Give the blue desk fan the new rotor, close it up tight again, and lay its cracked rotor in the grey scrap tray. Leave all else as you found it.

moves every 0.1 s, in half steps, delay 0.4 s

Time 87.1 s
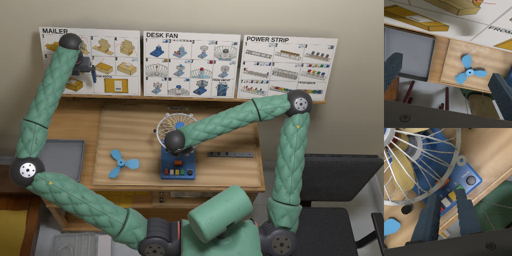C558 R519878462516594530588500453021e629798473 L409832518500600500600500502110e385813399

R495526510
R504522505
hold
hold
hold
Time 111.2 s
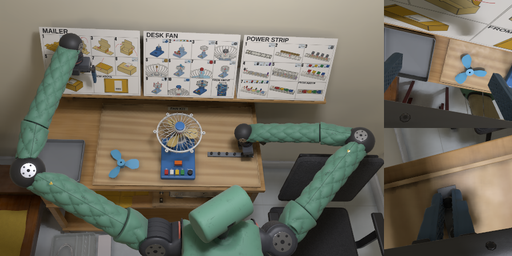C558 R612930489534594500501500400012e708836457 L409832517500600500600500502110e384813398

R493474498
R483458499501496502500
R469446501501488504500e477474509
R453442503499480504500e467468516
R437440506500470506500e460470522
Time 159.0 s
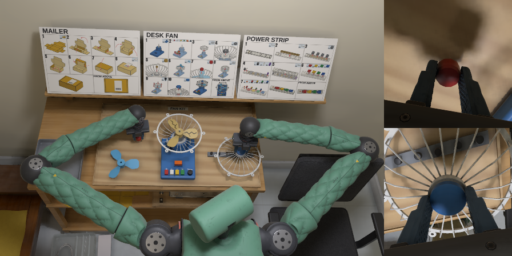C558 R593902478500600500600500501043e717847453 L467927504500600500598500519028e378849417

L502496499
hold
L504494499
L504494501
hold
hold
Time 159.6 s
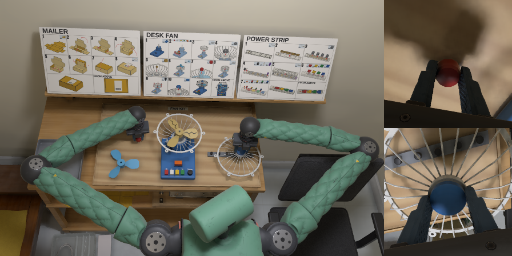C558 R593902478500600500600500501043e717847453 L467928504500600500598500519028e378850417

hold
L501508498
L503520497
L501524498
L502518499
L502508499
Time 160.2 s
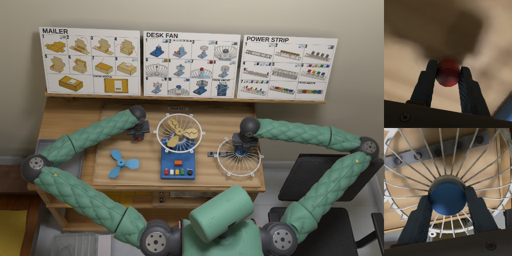C558 R593902478500600500600500501043e717847453 L468928504500600500598500519028e378850418

L501500498
hold
hold
hold
hold
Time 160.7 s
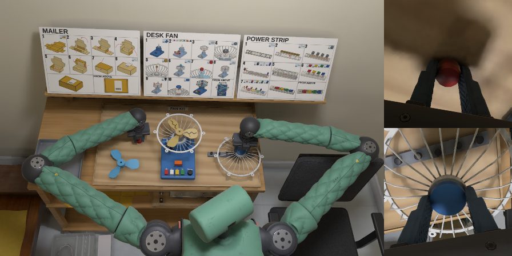C558 R593902478500600500600500501043e717847453 L468933504500600500598500519028e378851419

L502498499501500502514
hold
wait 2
L501496498
hold
L501486498
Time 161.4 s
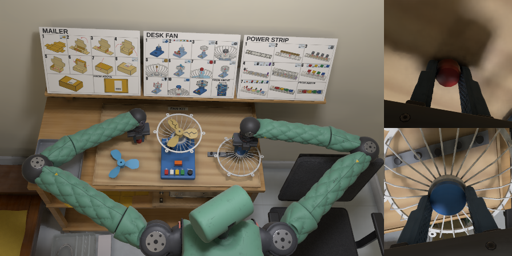C558 R593902478500600500600500501043e717847453 L468933504500600500598500519032e379851419

L501472498
L503452495500502500500e504482501
L505432490500506500500e503476497
L508414485500508500500e502474493
L509400481500510500500e504472493
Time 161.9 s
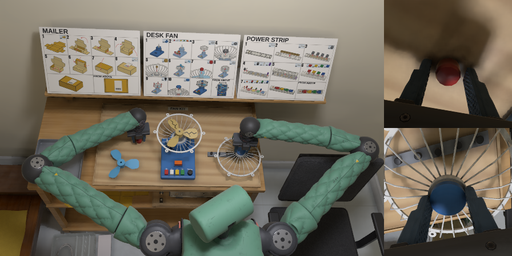C558 R593902478500600500600500501043e717847453 L468932504500600500598500519042e378851419

L510392478500514500500e504470491
L512392478500514500500e507470496
L519394478500514500500e511466501
L527396478500516500500e517462510
L542406480498516501510e523458521
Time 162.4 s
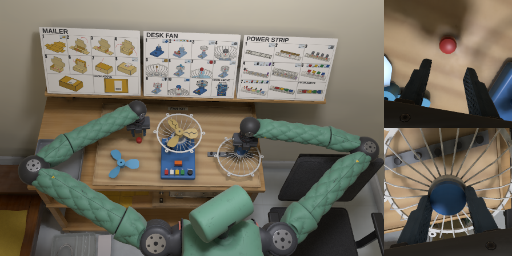C558 R593902478500600500600500501043e717847453 L469914502500600500599500513042e378845415

L559422481498516501500e533454534
L579440486500516500500e543452548
L594460488500516500500e553452560
L603476489500516500500e559454568
L608488492500514500500e565458573
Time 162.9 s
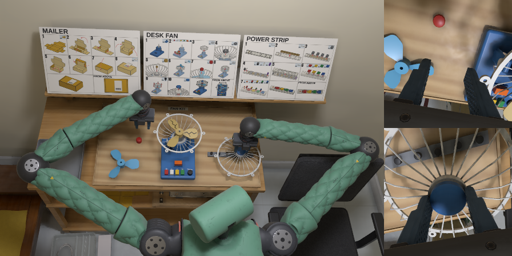C558 R593902478500600500600500501043e717847453 L476885496500600500600500498052e380836413

L606494492500512500500e567462572
L598498493500512500500e565470569
L576502495499510498500e553482555
L555510495499508498500e541490542
L534516496
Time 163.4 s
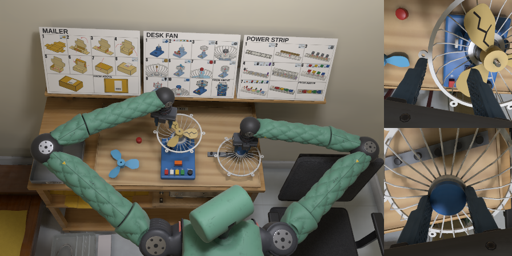C558 R593902478500600500600500501043e717847453 L503878494499600500599501484052e393823427

L516522498
L503518497
L499508498
hold
hold
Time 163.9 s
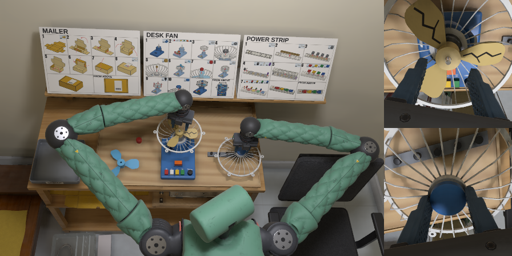C558 R594902478500600500600500501043e717847453 L519881493500600500597500477052e405817439

hold
hold
L499498496
L496498495
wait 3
L500506500
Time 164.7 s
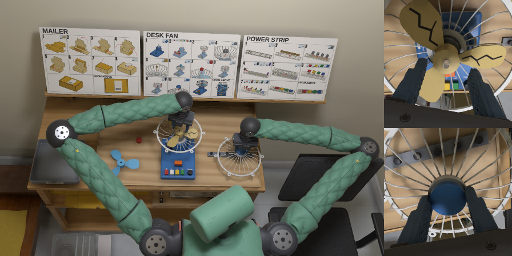C558 R594902478500600500600500501043e717847453 L519883493500600500597500477052e405818440

L499516502
L498524501
L499526498
L499522498
L499516498
hold
